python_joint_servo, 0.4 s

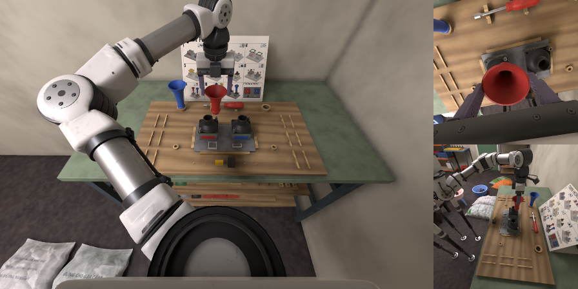R joints -51 106 76 97 73 101 131, 739 4 1085, 1 0 -100, 0 -100 0, 78. Torso joints 640. Base. Head 0 52. Camera 245 0 1424, 61 0 -79, 0 -100 0
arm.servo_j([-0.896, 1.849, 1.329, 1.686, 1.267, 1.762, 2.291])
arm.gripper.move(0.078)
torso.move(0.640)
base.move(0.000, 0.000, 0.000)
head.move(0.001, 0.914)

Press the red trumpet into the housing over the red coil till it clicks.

arm.servo_j([-0.988, 1.840, 1.298, 1.742, 1.254, 1.779, 2.321])
arm.gripper.move(0.060)
